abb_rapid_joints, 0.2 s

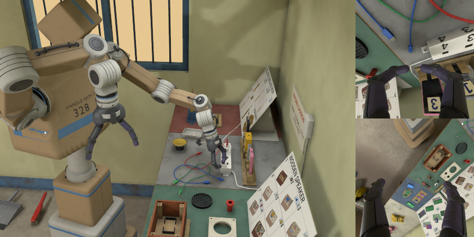R joints 145 31 -115 107 -84 45 108, 342 -260 1251, 0 0 -100, 64 77 0, 126, tips 0 -74 146, 0 74 147. L joints 43 23 -32 58 -56 -49 -22, 547 286 871, 38 -6 -92, 13 99 -2, 21, tips 0 19 130, 0 -18 131. Torso joints 613. Base. Camera 858 -1056 1854, -32 82 -48, 93 36 -1
T_ROB_R: MoveAbsJ [144.8,31.4,-115.4,107.0,-83.8,44.5,107.5], vmax, fine, tool0;
T_ROB_R: g_MoveTo 126.1;
T_ROB_R: Set_thumb [0.0,-74.4,146.1];
T_ROB_R: Set_index [0.0,73.7,146.7];
T_ROB_L: MoveAbsJ [43.5,22.9,-31.6,58.3,-55.7,-48.8,-22.3], vmax, fine, tool0;
T_ROB_L: g_MoveTo 21.0;
T_ROB_L: Set_thumb [0.0,19.2,130.1];
T_ROB_L: Set_index [0.0,-18.4,130.7];
Set_torso [613.1];
Set_base [0.0,0.0,0.0];

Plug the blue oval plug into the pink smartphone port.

T_ROB_R: MoveAbsJ [144.8,31.4,-115.4,107.0,-83.8,44.6,107.6], vmax, fine, tool0;
T_ROB_R: Set_index [0.0,73.6,146.8];
T_ROB_L: MoveAbsJ [45.2,20.6,-35.7,51.6,-50.7,-45.3,-29.4], vmax, fine, tool0;
T_ROB_L: g_MoveTo 21.1;
T_ROB_L: Set_index [0.0,-19.2,130.8];
Set_base [0.1,0.0,0.0];
